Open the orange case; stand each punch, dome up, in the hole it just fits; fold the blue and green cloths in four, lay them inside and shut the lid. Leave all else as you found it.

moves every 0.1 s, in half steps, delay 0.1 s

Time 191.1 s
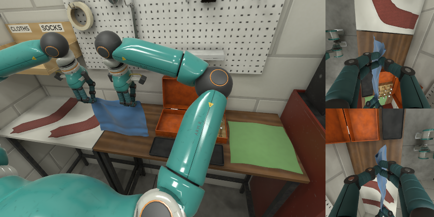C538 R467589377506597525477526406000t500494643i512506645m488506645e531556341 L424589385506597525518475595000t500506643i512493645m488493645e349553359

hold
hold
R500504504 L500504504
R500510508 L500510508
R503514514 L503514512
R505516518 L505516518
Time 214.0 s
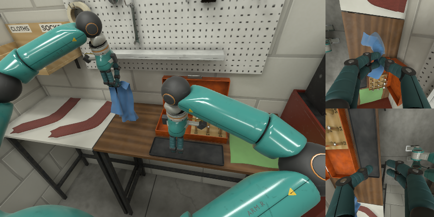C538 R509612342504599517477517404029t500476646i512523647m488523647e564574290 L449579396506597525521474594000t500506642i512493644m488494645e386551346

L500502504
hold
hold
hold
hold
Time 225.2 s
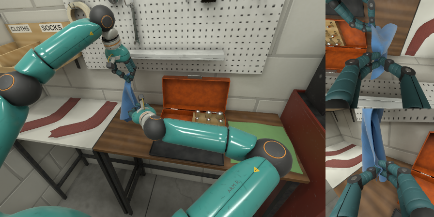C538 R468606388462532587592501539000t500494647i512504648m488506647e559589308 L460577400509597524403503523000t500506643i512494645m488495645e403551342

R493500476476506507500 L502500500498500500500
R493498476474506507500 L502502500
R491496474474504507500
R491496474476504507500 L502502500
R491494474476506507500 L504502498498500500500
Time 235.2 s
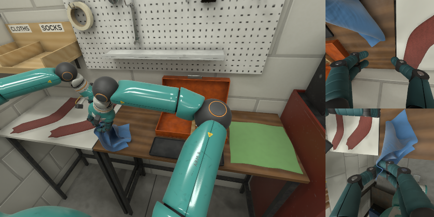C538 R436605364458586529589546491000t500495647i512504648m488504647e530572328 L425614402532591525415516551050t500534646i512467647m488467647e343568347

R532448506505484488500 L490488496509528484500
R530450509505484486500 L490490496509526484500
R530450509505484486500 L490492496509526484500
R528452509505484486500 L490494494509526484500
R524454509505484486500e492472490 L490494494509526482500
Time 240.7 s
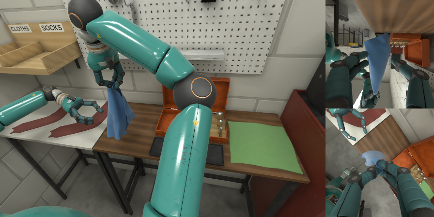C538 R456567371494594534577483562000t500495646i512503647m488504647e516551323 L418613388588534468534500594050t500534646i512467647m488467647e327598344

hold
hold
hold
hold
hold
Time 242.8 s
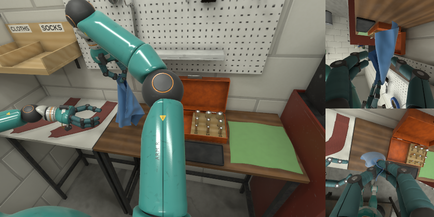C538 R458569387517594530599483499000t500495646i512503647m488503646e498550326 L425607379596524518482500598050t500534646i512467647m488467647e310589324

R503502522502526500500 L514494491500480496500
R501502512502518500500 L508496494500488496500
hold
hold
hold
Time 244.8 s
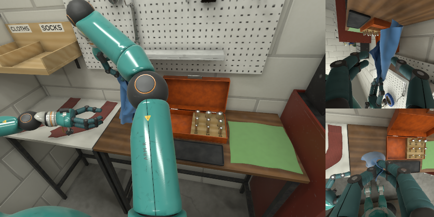C538 R459569391522594527597483481000t500495646i512503647m488503646e490550327 L428606378593521531468500595050t500534646i512467647m488467647e309585322

hold
hold
hold
hold
hold
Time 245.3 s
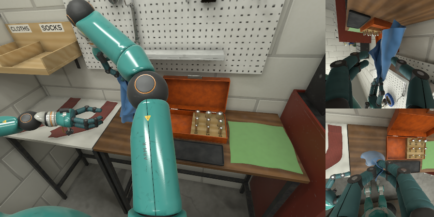C538 R459569391522594527597483481000t500495646i512503647m488503646e490550327 L428606378593521531468500595050t500534646i512467647m488467647e309585322

hold
hold
hold
hold
hold
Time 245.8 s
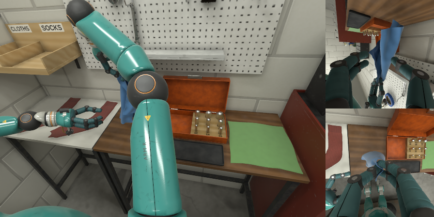C538 R459569391522594527597483481000t500495646i512503647m488503646e490550327 L428606378593521531468500595050t500534646i512467647m488467647e309585322

hold
hold
hold
hold
hold
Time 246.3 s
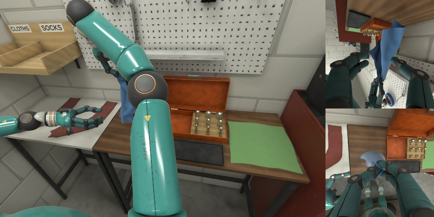C538 R459569391522594527597483481000t500495646i512503647m488503646e490550327 L428606378593521531468500595050t500534646i512467647m488467647e309585322

hold
hold
hold
hold
hold
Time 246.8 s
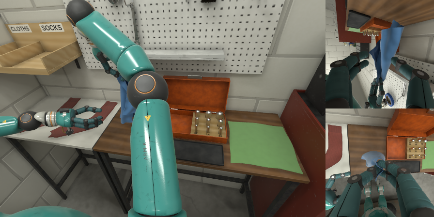C538 R459569391522594527597483481000t500495646i512503647m488503646e490550327 L428606378593521531468500595050t500534646i512467647m488467647e309585322

hold
hold
hold
hold
hold
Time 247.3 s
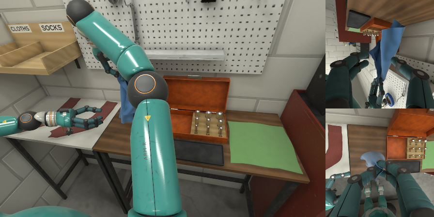C538 R459569391522594527597483481000t500495646i512503647m488503646e490550327 L428606378593521531468500595050t500534646i512467647m488467647e309585322

hold
hold
hold
hold
hold
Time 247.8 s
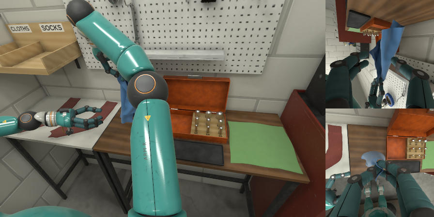C538 R459569391522594527597483481000t500495646i512503647m488503646e490550327 L428606378593521531468500595050t500534646i512467647m488467647e309585322

hold
hold
hold
hold
hold
L508498498500498502500t500499500i500501500m500501500
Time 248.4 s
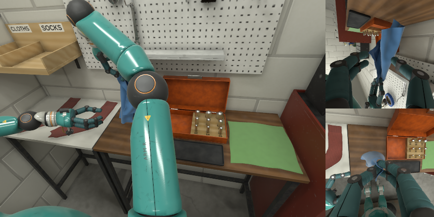C538 R459569391522594527597483481000t500495646i512503647m488503646e490550327 L428606378593521531468500595050t500534646i512467647m488467647e309585322

L514494493t500494499i500504499m500505499
R502500500498500500500 L518492491500498500500t500497500i500503500m500503500
L518496493498496500500t500494499i500505499m500505499
L516494493498496502500t500501500i500501500m500500501
L518492489500496502500t500501500m500499500
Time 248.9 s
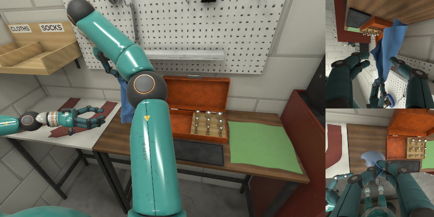C538 R459569391522594526597483481000t500495646i512503647m488503646e489550327 L432605377592522533466501594041t500529645i512471646m488471646e313578323

L518494489500496500500m500499500
L514494493498496502500
L514494493498496502500
L514492493500496502500
L522494493500492502500
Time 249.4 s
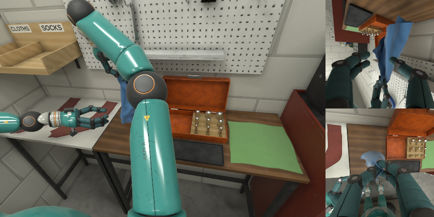C538 R459569391522594526597483481000t500495646i512503647m488503646e489550327 L436603374590523536462501593043t500531645i512471646m488470646e318566324

L536492492498488504500e549438514
L548492494496484506500e559442521
L550498500496480508500e563448527
L546502506496478508500e571454529
L543504510494478508500e573458527
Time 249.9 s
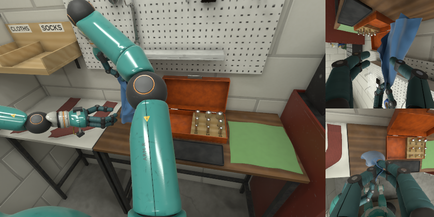C538 R459569391522594526597483481000t500495646i512503647m488503646e489550327 L447601373583529548450500586043t500531645i512471646m488470646e334551330

L539508514494478506500e571466525
L533510518496484504500e557486525
L529510521498492502500e537504526
L523508519e523516525
L521508517e517516521
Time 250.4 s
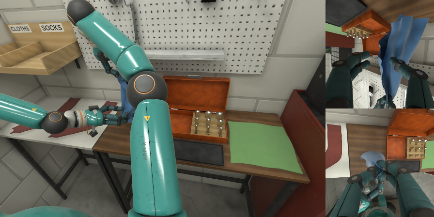C538 R459569391522594526597483481000t500495646i512503647m488503646e489550327 L456604378574534558438500579043t500531645i512471646m488470646e348549337

L517508513500500500500e513514517
L510506510e509512514
L504502506e502508508
L502500502e500504504
Le500502500
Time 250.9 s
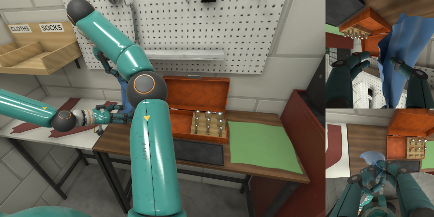C538 R459569391522594526597483481000t500495646i512503647m488503646e490550327 L459605381574534558438500579043t500531645i512471646m488470646e349551340

Lt500497500i500503500m500503500
Lt500496500i500504500m500505500
Lt500496500
Lt500496500i500504500m500505500
Lt500496500i500504500m500504500
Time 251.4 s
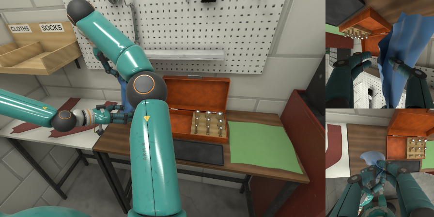C538 R459569391522594526597483481000t500495646i512503647m488503646e489550327 L459605381574534558438500579036t500527645i512474646m488475646e349551340

Lt500496500i500504500m500504500
Lt500496500i500504500m500504500
Lt500496500i500504500m500504500
Lt500496500i500504500m500504500
Lt500496500i500504500m500504500
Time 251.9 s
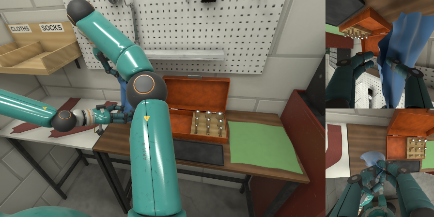C538 R459569391522594526597483481000t500495646i512503647m488503646e489550327 L459605381574534558438500579024t500521645i512480646m488480646e349551340

Lt500496500i500504500m500504500
Lt500496500i500504500m500504500
Lt500496500i500504500m500504500
Lt500496500i500504500m500504500
Lt500496500i500504500m500504500
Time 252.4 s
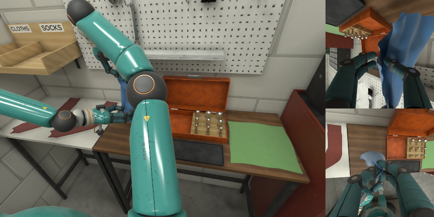C538 R459569391522594526597483481000t500495646i512503647m488503646e489550327 L459605381574534558438500579012t500515645i512485646m488486646e349551340

Lt500496500i500504500m500504500
Lt500496500i500504500m500505500
Lt500496500i500504500m500505500
Lt500496500i500504500m500505500
Lt500496500i500504500m500505500
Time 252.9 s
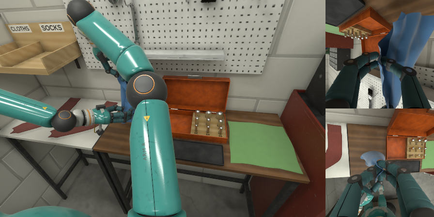C538 R459569391522594526597483481000t500495646i512503647m488503646e489550327 L459605381574534558438500579000t500509645i512491646m488492647e349551340

Lt500496500i500504500m500505500
Lt500496500i500504500m500505500
Lt500495500i500505500m500506500
Lt500494500i500506500m500505499
Lt500496498i500503499m500505498
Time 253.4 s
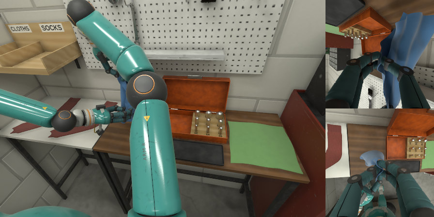C538 R459569391522594526597483481000t500495646i512503647m488503646e489550327 L459605381574534558438500579000t500507647i512494648m488495649e349551340

Lt500487493i500510495m500512494
Lt500480489i500516492m500517491
Lt500477487i500518491m500519490
hold
Lt500478488
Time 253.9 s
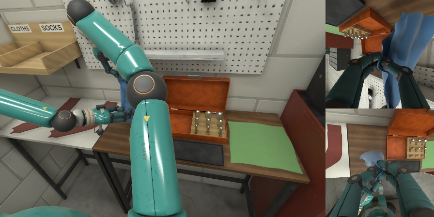C538 R459569391522594526597483481000t500495646i512503647m488503646e489550327 L459605381574534558438500579000t500505646i512497647m488496648e349551340

hold
hold
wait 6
R500500504506514504500 L500500498
R502502504510528510500 L500500496e496508504
R502502504511532512500 L500500494e494512506
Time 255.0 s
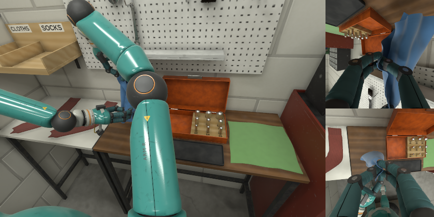C538 R459569391521594528595487470000t500495646i512503647m488502646e491550327 L459605381574534558438500579000t500505646i512497647m488496648e349552340

R502502506511532512500 L500502494e494510504
R502502506511534514500 L500500494e496510504
R504502504511534514500 L500500492e496508504
R504502504511532514500 L502498492496498502500e502500500
R504504506511532514500 L502498492492494504500e506490496
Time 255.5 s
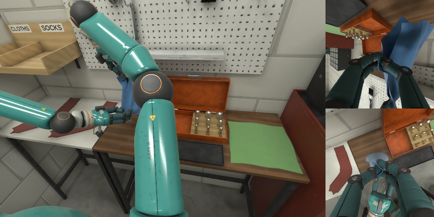C538 R460570393519593531582502442000t500496646i512503647m488502646e494551327 L459606379573535558438501578000t500505646i512497647m488496648e348554341

R504504506511532514500m500487493 L502498492490492506500e510484494
R504504506511532514500 L502498492488492507500e512482493
R504504506509532514500 L502498492488492507500e512480491
R504504506509532516500 L502496492488492507500e514480489
R504504506509532516500 L500496492488492507500e514482489
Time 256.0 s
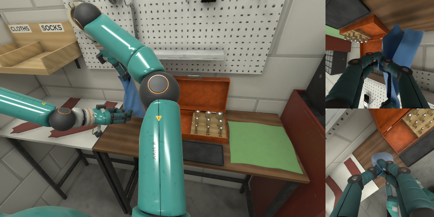C538 R461571395517593534559518421000t500496646i512503647m488502646e497552327 L459605376566546559432505573000t500505646i512497647m488496648e351549339

R504504506509532516500 L502496492488492507500e514482491
R504506506509532516500 L502496492486492507500e514484493
R504506508509532516500 L502496492486492507500e512484493
R504506508509532516500 L502496490488492507500e514486493
R504506506509532516500 L502494490488492509500e514488493
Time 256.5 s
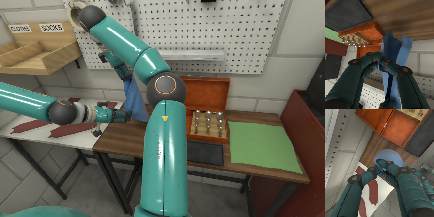C538 R462572396514592537532531410000t500496646i512503647m488502646e500552328 L459604374560555558427509567000t500505646i512497647m488496648e354545337

R504506506509532518500e514498497 L500494492486492509500e512490495
R504506506507532518500 L502494490486492507500e510492498
R504506508507532518500 L502494490488492507500e512494499
R504508508507532518500 L502494490488492507500e512496499
R504506508507530518500 L502492492488492507500e512496499
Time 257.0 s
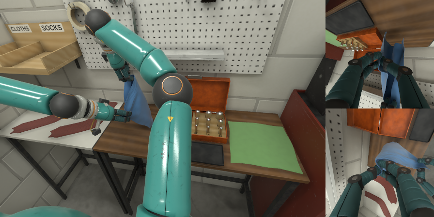C538 R463575399511591540495541409000t500496646i512503647m488502646e505553328 L459603371550567555420511560000t500505646i512497647m488496648e358543336

R506506506505530518500 L502492492488492507500e512498501
R506506506505532520500 L502490492488492507500e512500503
R504508508507532520500 L502492490486492507500e512500505
R504508508505530520500 L502490490486492507500e512500505
R504508506505530520500 L500490492488492507500e514502505
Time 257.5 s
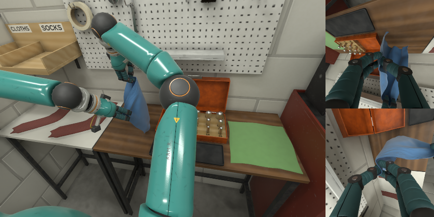C538 R464576401507590542461541418000t500496646i512504647m488501646e508554328 L460600368542576550416512552000t500505646i512497647m488496648e361542337

R504510506505532520500 L500492492488490507500e514502505
R504508506503532520500 L502488492488492507500e516502507
R506508508503532520500 L502486492488492507500e516502507
R504508508503530520500 L502488492486492507500e518504507
R504510506503530520500 L502488492486492507500e518504507
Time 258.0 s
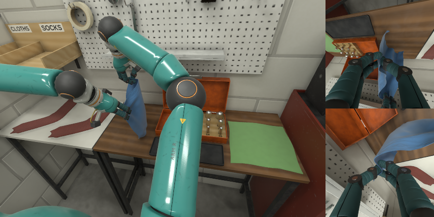C538 R466579402503590544434535433000t500497646i512504647m488502646e511556328 L460598366534583544411512544000t500505646i512497647m488496648e365543339

R504508506503530520500 L502486492488492507500e518504505
R506508506501532520500 L502486490488492507500e520504505
R504510506501530522500 L502484492488492507500e520504507
R504508508503530522500 L502482494488492507500e520502507
R504510508501530522500 L502484492488492507500e524502505
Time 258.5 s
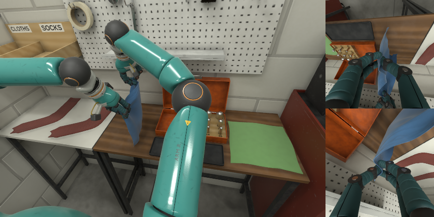C538 R467581404498589546412521456000t500497646i512503647m488503646e515558328 L460594364525590536407512536000t500505646i512497647m488496648e369544340

R504512506501530522500 L502484492488492507500e522504505
R504510504501530522500 L502482494486492507500e522504505
R504508506499530522500 L502480494486490507500e524504505
R502510506497530522500 L502480494488490507500e524504505
R502512506499530522500 L500480494488492507500e524504503
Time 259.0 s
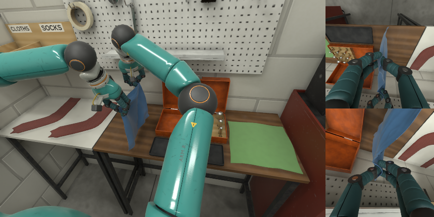C538 R468584406493588547401499487000t500497646i512504647m488503646e519561328 L460588361516595526404509526000t500504646i512497647m488496648e377545342

R502510504499528520500 L500478494488494507500e524504503
R502506502499516512500 L502486496492496504500
hold
hold
R500500500500500500500
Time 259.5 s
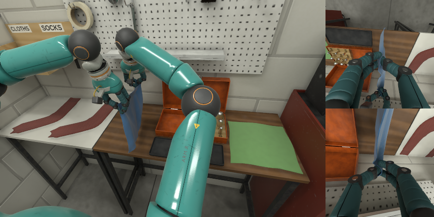C538 R468586407491587548401490500000t500497646i512504647m488503646e520562328 L460585360512597520403507523000t500504646i512497647m488496648e380546342

hold
hold
hold
hold
hold
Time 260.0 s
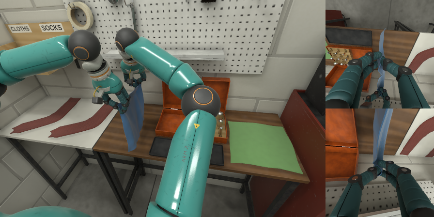C538 R468586407491587548401490500000t500497646i512504647m488503646e521562328 L460585360512597521403507523000t500504646i512497647m488496648e380546342

hold
hold
hold
hold
hold
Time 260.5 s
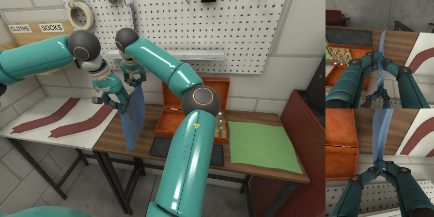C538 R468586407491587548401490500000t500497646i512504647m488503646e521562328 L460585360512597521403507523000t500504646i512497647m488496648e380546342

hold
hold
hold
hold
hold
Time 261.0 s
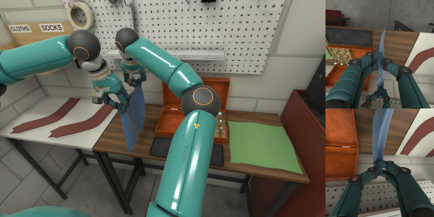C538 R468586407491587548401490500000t500497646i512504647m488503646e520562328 L460585360512597521403507523000t500504646i512497647m488496648e380546342

hold
hold
hold
hold
hold
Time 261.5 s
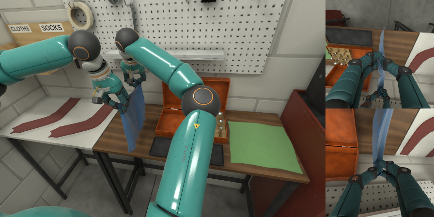C538 R468586407491587548401490500000t500497646i512504647m488503646e520562328 L460585360512597521403507523000t500504646i512497647m488496648e380546342

hold
hold
hold
hold
hold
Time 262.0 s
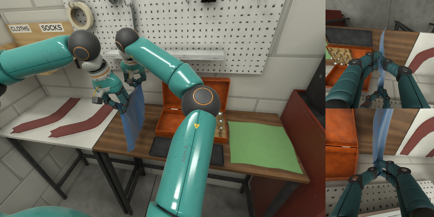C538 R468586407491587548401490500000t500497646i512504647m488503646e520562328 L460585360512597521403507523000t500504646i512497647m488496648e380546342

hold
hold
R494512494 L494512492e492512510
R487526489 L485526485e483522519
R478532491 L475530487e475520515
R470530493 L470530493
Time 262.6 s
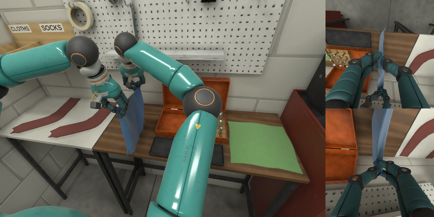C538 R465590405491587548401490500000t500497646i512504647m488503646e521563329 L457590358512597521403507523000t500504646i512497647m488496648e377549345

R464532498 L464532498
R460534502 L460536502
R458540506 L458540506
R458542508 L458542508
R458544508 L458544508
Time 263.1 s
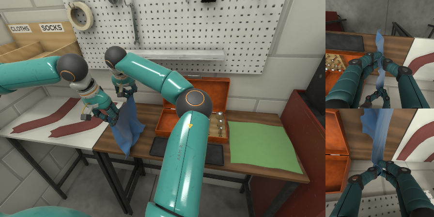C538 R454600406491587548400490500000t500497646i512504647m488503646e516567332 L446600359512597521403507523000t500504646i512497647m488496648e365554347

R458546506 L460546506
R460550506 L460548506e460518500
R462550506 L462550506
R466548506 L466548506
R468548506 L468548506
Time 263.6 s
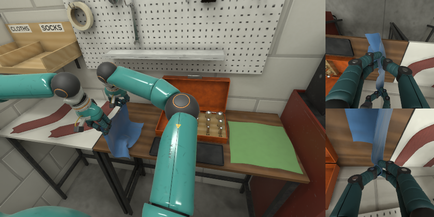C538 R444613407491587548400490500000t500497646i512504647m488503646e509573337 L436613361512597521403507523000t500504646i512497647m488496648e354560348

R476544503 L474544505
R482540503 L480538503
R490522500 L490522500
R496506500
L500500500
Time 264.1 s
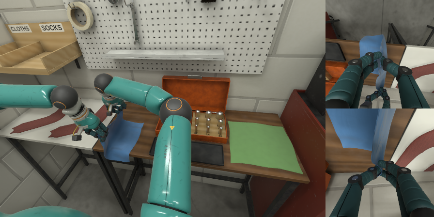C538 R439621408492587548400490500000t500497646i512504647m488503646e506576338 L431621361512597521403508523000t500504646i512497647m488496648e349565348

hold
hold
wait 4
R514506497498500506500 L512508495502500508500
R528512497496498510500 L524516493503498514500
R538520496496498510500 L534522492503498516500
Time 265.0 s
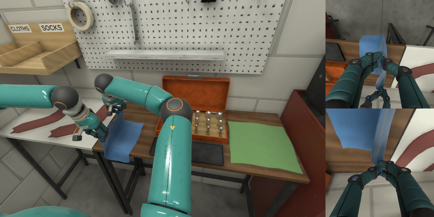C538 R441622408489587547401487500000t500497646i512504647m488503646e510578338 L433622361508597522403503523000t500504646i512497647m488496648e355564350

R538524494496498510500 L536524494503498516500e569488513
R536528494497496512500 L536528494503498516500
R536532494497496512500 L536532494503498514500
R536536494494498510500 L532538494503498514500
R532540494494498510500e537518488 L528540495503498516500
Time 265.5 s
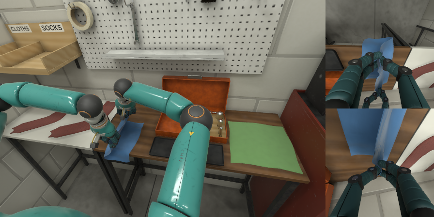C538 R451630406479587544403477498000t500497646i512504647m488503646e524584335 L442630359494597524403489521000t500504646i512497647m488496648e374563354

R528540497496496510500e537520488 L524540495503498516500
R524540497498496510500 L522540497503498514500
R520538497498498506500 L518536497500500508500
R516530497 L512530497
R510522498 L506522498500500500500
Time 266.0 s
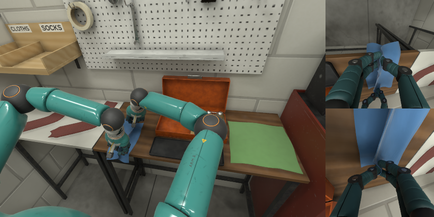C538 R457639405471587541405470496000t500497646i512504647m488503646e531589333 L448640358482595525405477519000t500504646i512497647m488496648e386567355

R508514500 L504514500
R504506500 L504508500
hold
hold
R500500500
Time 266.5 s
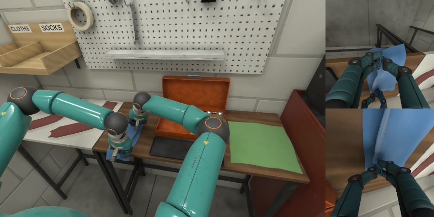C538 R459643405471587541405470496000t500497646i512504647m488503646e532591332 L449644358482595525405477519000t500504646i512497647m488496648e387569356

hold
R502500500
R508500500 L506498500
R514500497t500519489i500484492 L510498498t500480489i500516492
R512498497t500510493i500493495m500495496 L508500498t500490493i500507495m500509494
Rt500491498i500509498m500511499 Lt500508498i500490499m500492498
R500500500t500482500i500515500m500519500 Lt500521500i500481500m500480499
